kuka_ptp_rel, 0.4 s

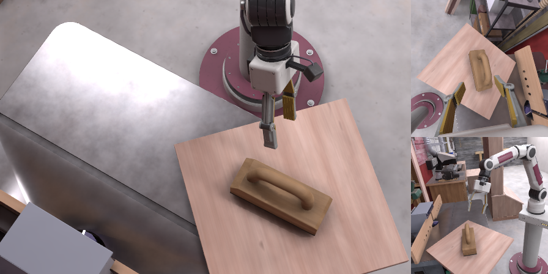R joints 20 21 80 10 53 -73, 630 -177 1137, 46 -1 -89, 67 -65 36, 80. Camera 1106 -394 2391, -36 5 -93, 24 97 -4

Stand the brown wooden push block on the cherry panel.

END
